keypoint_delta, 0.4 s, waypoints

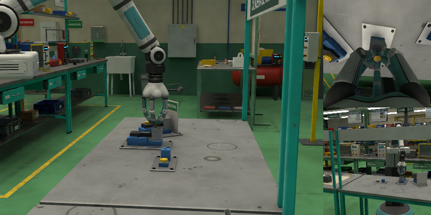R -23 325 1649, 0 100 -2, -79 -1 -62, 13, tips 0 -15 147, 15 -5 147, 9 12 147, -8 12 147, -13 -5 146. Base. Camera 432, 0 16 99, 100 0 0

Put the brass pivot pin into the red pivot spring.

R499514499506500506492500494t501528482i464511470m479469471r523471471l532509474 B500500500
